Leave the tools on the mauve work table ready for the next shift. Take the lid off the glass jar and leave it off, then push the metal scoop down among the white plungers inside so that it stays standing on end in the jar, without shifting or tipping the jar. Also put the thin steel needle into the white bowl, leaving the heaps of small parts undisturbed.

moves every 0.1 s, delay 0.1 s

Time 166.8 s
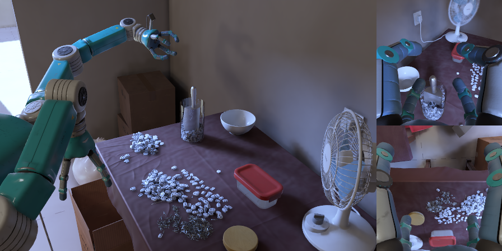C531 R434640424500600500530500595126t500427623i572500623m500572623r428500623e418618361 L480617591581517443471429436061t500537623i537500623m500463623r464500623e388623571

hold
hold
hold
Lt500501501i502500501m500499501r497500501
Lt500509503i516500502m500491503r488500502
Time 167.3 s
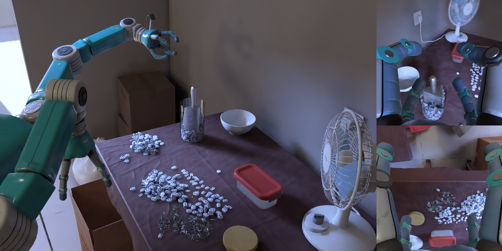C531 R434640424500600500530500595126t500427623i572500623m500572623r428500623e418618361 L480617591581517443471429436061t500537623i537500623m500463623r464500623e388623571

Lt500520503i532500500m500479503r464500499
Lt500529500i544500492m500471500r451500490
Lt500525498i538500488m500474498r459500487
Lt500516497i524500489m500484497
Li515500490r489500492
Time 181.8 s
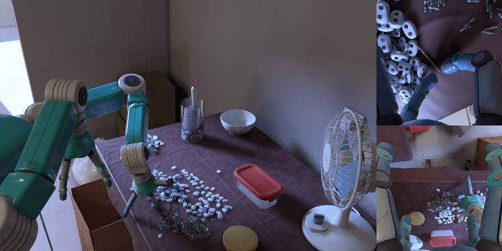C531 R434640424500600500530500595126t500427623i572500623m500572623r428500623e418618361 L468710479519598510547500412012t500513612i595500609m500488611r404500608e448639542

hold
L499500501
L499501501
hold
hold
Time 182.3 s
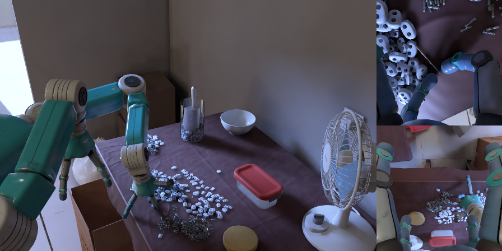C531 R434640424500600500530500595126t500427623i572500623m500572623r428500623e418618361 L468711479519598510547500412012t500513612i595500609m500488611r404500608e448639542

hold
hold
hold
hold
hold
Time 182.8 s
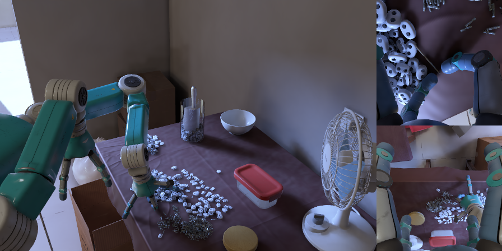C531 R434640424500600500530500595126t500427623i572500623m500572623r428500623e418618361 L468711479519598510547500412012t500513611i595500609m500488611r404500608e448639542

hold
hold
Lt500500499
hold
hold
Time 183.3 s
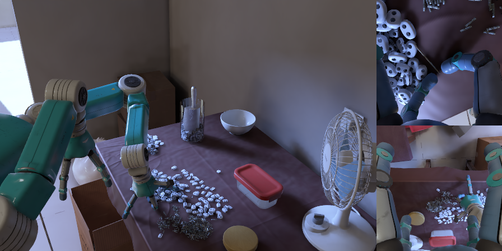C531 R434640424500600500530500595126t500427623i572500623m500572623r428500623e418618361 L468711479519598510547500412012t500513611i595500609m500488611r404500608e448639542

Lt500500501
hold
hold
hold
hold
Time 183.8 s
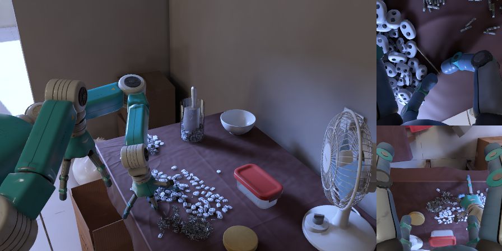C531 R434640424500600500530500595126t500427623i572500623m500572623r428500623e418618361 L468711479519598510547500412012t500513611i595500609m500488611r404500608e448639542

hold
hold
hold
hold
hold
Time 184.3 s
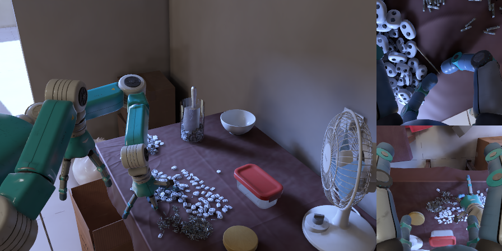C531 R434640424500600500530500595126t500427623i572500623m500572623r428500623e418618361 L468711479519598510547500412012t500513611i595500609m500488611r404500608e448639542

Lt500500499
hold
hold
hold
Lt500500501
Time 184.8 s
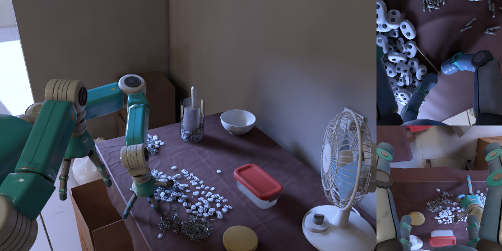C531 R434640424500600500530500595126t500427623i572500623m500572623r428500623e418618361 L468711479519598510547500412012t500513610i595500609m500488611r404500608e448639542

hold
hold
hold
hold
hold
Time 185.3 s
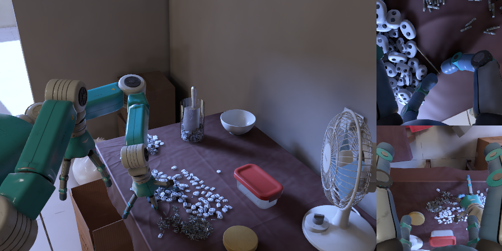C531 R434640424500600500530500595126t500427623i572500623m500572623r428500623e418618361 L468711479519598510547500412012t500513611i595500609m500488611r404500608e448639542

hold
hold
hold
hold
hold
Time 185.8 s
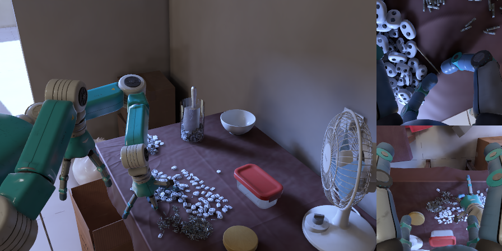C531 R434640424500600500530500595126t500427623i572500623m500572623r428500623e418618361 L468711479519598510547500412012t500513611i595500609m500488611r404500608e448639542

hold
hold
hold
hold
hold
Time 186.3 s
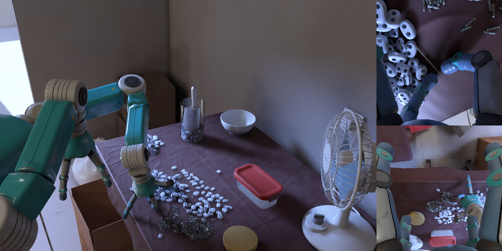C531 R434640424500600500530500595126t500427623i572500623m500572623r428500623e418618361 L468711479519598510547500412012t500513611i595500609m500488611r404500608e448639542

hold
hold
hold
hold
hold
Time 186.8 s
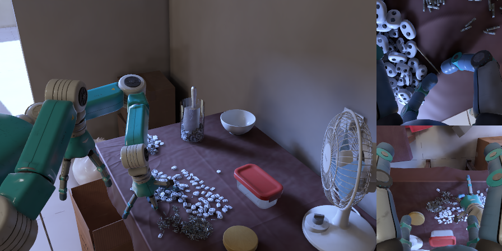C531 R434640424500600500530500595126t500427623i572500623m500572623r428500623e418618361 L468711479519598510547500412012t500513611i595500609m500488611r404500608e448639542

hold
hold
hold
hold
hold
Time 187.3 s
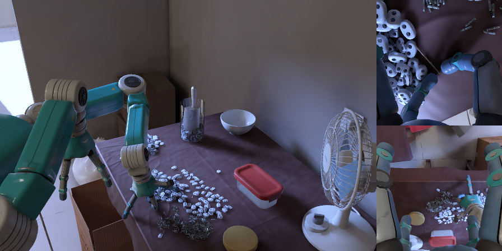C531 R434640424500600500530500595126t500427623i572500623m500572623r428500623e418618361 L468711479519598510547500412012t500513611i595500609m500488611r404500608e448639542

hold
hold
hold
Lt500501499
hold
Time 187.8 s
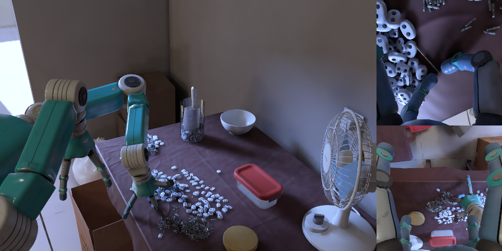C531 R434640424500600500530500595126t500427623i572500623m500572623r428500623e418618361 L468711479519598510547500412012t500513611i595500609m500488611r404500608e448639542

hold
Lt500500501
hold
hold
hold
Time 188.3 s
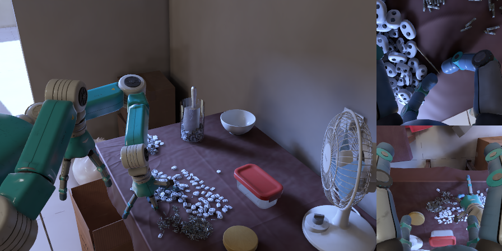C531 R434640424500600500530500595126t500427623i572500623m500572623r428500623e418618361 L468711479519598510547500412012t500513611i595500609m500488611r404500608e448639542

Lt500499500
hold
hold
hold
hold
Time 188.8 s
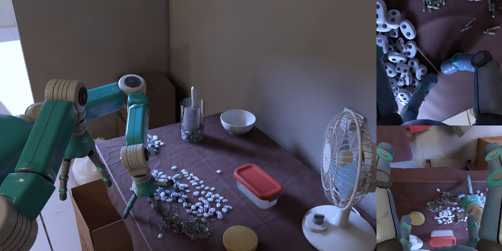C531 R434640424500600500530500595126t500427623i572500623m500572623r428500623e418618361 L468711479519598510547500412011t500512611i595500609m500488611r404500608e448639542

hold
hold
hold
hold
hold
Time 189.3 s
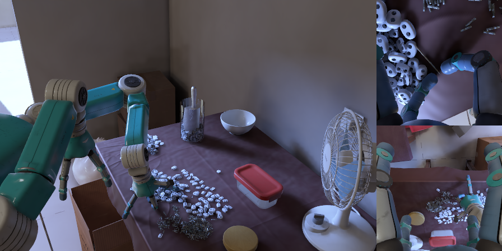C531 R434640424500600500530500595126t500427623i572500623m500572623r428500623e418618361 L468711479519598510547500412011t500512611i595500609m500488611r404500608e448639542

hold
hold
L500499500
L500500500t500496500m500504500
Lt500495500m500505500
